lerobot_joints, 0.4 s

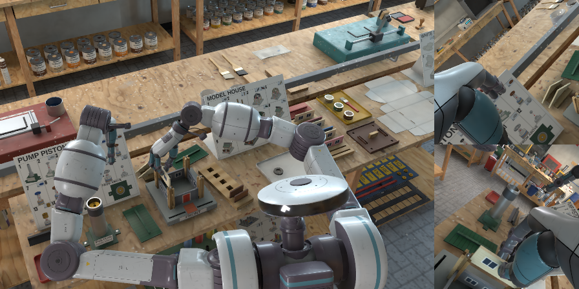R joints 129 0 -82 76 118 -64 -39, 639 357 188, -2 10 -99, -36 93 10, 1, tips 22 47 153, 34 68 154, 9 68 155. L joints 102 79 -33 104 80 -91 20, 661 541 304, 0 0 -100, -100 0 0, 119, tips 22 14 152, 30 -130 154, 6 -130 154. Torso joints 336. Camera -663 388 1449, 74 -14 -66, -16 -99 3
{"right_j1.pos": 128.6, "right_j2.pos": 0.4, "right_j3.pos": -82.1, "right_j4.pos": 75.9, "right_j5.pos": 117.9, "right_j6.pos": -63.7, "right_j7.pos": -39.5, "right_grip.pos": 1, "right_thumb_x.pos": 21.9, "right_thumb_y.pos": 46.6, "right_thumb_z.pos": 153.0, "right_index_x.pos": 33.7, "right_index_y.pos": 68.3, "right_index_z.pos": 154.0, "right_middle_x.pos": 9.0, "right_middle_y.pos": 67.9, "right_middle_z.pos": 154.7, "left_j1.pos": 101.6, "left_j2.pos": 78.6, "left_j3.pos": -32.7, "left_j4.pos": 103.7, "left_j5.pos": 80.3, "left_j6.pos": -91.2, "left_j7.pos": 19.6, "left_grip.pos": 100, "left_thumb_x.pos": 21.5, "left_thumb_y.pos": 13.7, "left_thumb_z.pos": 151.9, "left_index_x.pos": 29.9, "left_index_y.pos": -129.7, "left_index_z.pos": 153.6, "left_middle_x.pos": 5.8, "left_middle_y.pos": -130.2, "left_middle_z.pos": 154.5, "t1.pos": 336.0}

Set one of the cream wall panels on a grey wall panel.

{"right_j1.pos": 126.8, "right_j2.pos": 0.7, "right_j3.pos": -83.2, "right_j4.pos": 77.3, "right_j5.pos": 115.3, "right_j6.pos": -61.9, "right_j7.pos": -39.0, "right_grip.pos": 0, "right_thumb_x.pos": 23.6, "right_thumb_y.pos": 59.0, "right_thumb_z.pos": 149.0, "right_index_x.pos": 32.4, "right_index_y.pos": 61.8, "right_index_z.pos": 151.5, "right_middle_x.pos": 8.9, "right_middle_y.pos": 62.0, "right_middle_z.pos": 151.6, "left_j1.pos": 101.6, "left_j2.pos": 78.6, "left_j3.pos": -32.7, "left_j4.pos": 103.7, "left_j5.pos": 80.3, "left_j6.pos": -91.2, "left_j7.pos": 19.6, "left_grip.pos": 100, "left_thumb_x.pos": 21.5, "left_thumb_y.pos": 13.7, "left_thumb_z.pos": 151.9, "left_index_x.pos": 29.9, "left_index_y.pos": -129.7, "left_index_z.pos": 153.6, "left_middle_x.pos": 5.8, "left_middle_y.pos": -130.2, "left_middle_z.pos": 154.5, "t1.pos": 335.9}
